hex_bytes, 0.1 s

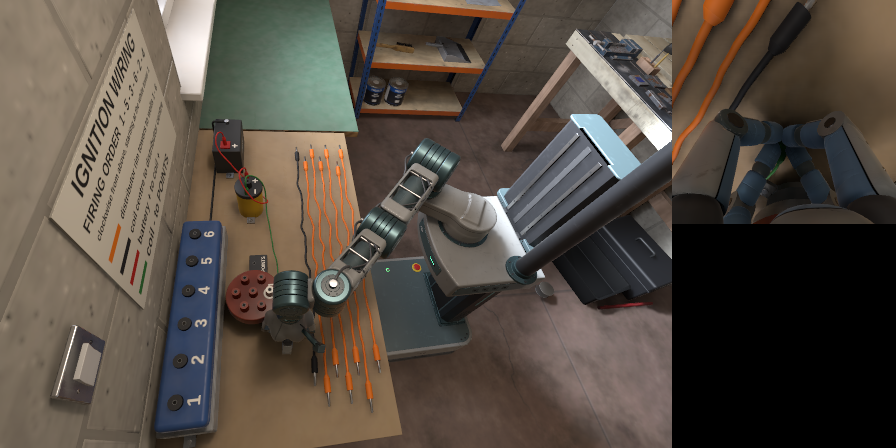R -2 877 241, 0 100 0, -100 0 0, 10, tips 0 -13 153, 9 0 151, 0 16 155, -18 0 155. Base. Camera 1715, 11 83 55, 99 -14 0

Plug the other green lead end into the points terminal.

8417DA7FC7FE801869EBA8007F380780F8008048008138067EF800809800800800
